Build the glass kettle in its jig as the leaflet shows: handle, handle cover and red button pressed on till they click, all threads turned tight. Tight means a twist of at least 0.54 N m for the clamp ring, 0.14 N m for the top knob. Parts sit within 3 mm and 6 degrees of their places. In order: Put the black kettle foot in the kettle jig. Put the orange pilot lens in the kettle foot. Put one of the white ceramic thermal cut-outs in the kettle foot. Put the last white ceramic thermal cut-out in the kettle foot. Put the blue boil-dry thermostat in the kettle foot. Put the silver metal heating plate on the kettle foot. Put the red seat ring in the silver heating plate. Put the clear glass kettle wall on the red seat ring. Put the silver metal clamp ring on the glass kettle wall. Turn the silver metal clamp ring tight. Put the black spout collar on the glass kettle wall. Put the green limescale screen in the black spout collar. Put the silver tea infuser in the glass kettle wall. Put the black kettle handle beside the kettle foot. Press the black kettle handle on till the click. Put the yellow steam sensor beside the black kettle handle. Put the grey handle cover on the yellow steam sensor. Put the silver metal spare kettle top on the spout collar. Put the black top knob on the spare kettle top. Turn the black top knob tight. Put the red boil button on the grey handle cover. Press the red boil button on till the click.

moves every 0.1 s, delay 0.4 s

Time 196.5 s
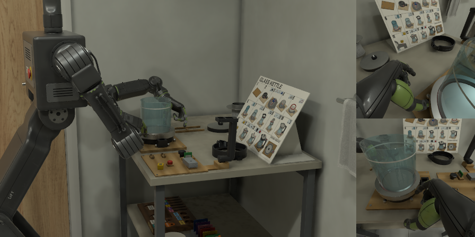C514 R458644753501582557600499499047t515504624i517589625m506544575r490540566l479539559e457623660 L494643800500582443400501501048t520497624i515411626m506456574r490460566l479461559e407608794

R543499514500485500500e525474496 L455499486499485500500e445514479
R544499512501484500500e524473499 L455499487499485500500e446510477
R543499516501484500500e523471507 L455499482500485501500e448507472
R542500522500484500500 L457500474500485501500e450506463
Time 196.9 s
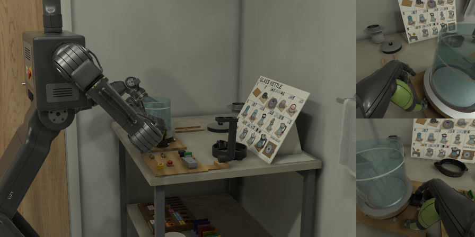C514 R478644751488582556598499522047t515504624i515590625m506544575r490540566l479539559e473613645 L474643802514582445403501478048t515496624i515411626m506456574r490460566l479461559e381618793

R535499533500484500500 L463500464500485500500e456507453
R527499540500485500500 L471500456500486500500e466507446
R512499530501490499500 L488499467500491500500
R496498512 L505499486
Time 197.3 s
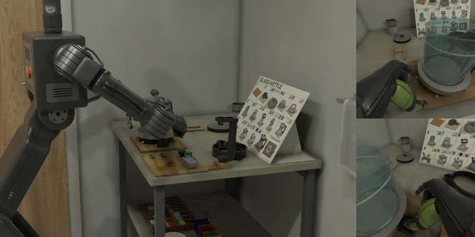C514 R496644758475582552590499544047t515504624i515590625m506544575r490540566l479539559e483601645 L455643795526582449410501456047t515496624i515411626m506456574r490460566l479461559e357623782

R482502490499504500500 L516500508500504500500
R475501477499510501500 L521500522499510500500
R469502473500513501500t504495500 L527500526499514500500i502493500
R465501477501514500500t505494500 L532500523499515500500
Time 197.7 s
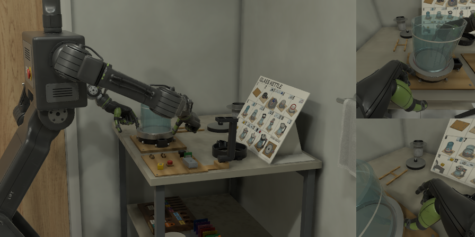C514 R505644771467582547581499559047t514504624i515590625m506544575r490540566l479539559e489589660 L446643782535582455419501441047t515496624i515411626m506456574r490460566l479461559e342626762

R464501483501514500500t506496500e482528487 L535499516500515500500i503494500
R464500488500515500500t507498501e482525497 L535498510500515500500i503497500
R465499490500515500500t507500501e481523502 L533498507500515500500i504498500
R467498489501515500500t507501501 L532498506500515500500
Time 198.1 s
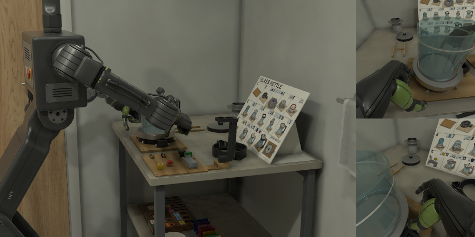C514 R496644762473582550588499548046t510505624i515590625m506544575r490540566l479539559e486596651 L455643792529582450412501452047t515496624i512412625m506456574r490460566l479461559e351625774

R467499488500514500500t505502500 L531497507500514500500
R464499488500514501500t499502500i500498500 L532497509500513500500i500502500
R461499493500514500500t497502500e476520516 L535497506500513499500i498503500
R459499499500514500500t496501500i500496500e474519524 L537498501500513499500t502497500
